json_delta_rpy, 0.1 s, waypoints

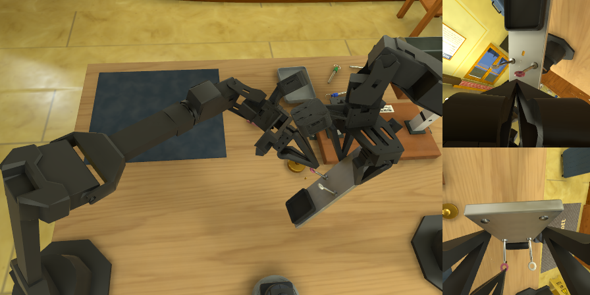R 202 -116 1028, -37 -6 -92, -93 -4 38, 60. L 221 -61 1018, -67 -72 -19, 66 -46 -59, 0. Camera 19 139 1472, 47 -6 -88, -7 -100 3

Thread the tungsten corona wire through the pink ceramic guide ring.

{"right": {"position": {"x": -0.2, "y": 0.4, "z": -2.8}, "rotation": {"roll": -0.5, "pitch": -0.5, "yaw": 0.4}, "grip": 0.83}, "left": {"position": {"x": 0.0, "y": 0.2, "z": -2.2}, "rotation": {"roll": 0.7, "pitch": 0.2, "yaw": -0.1}}}
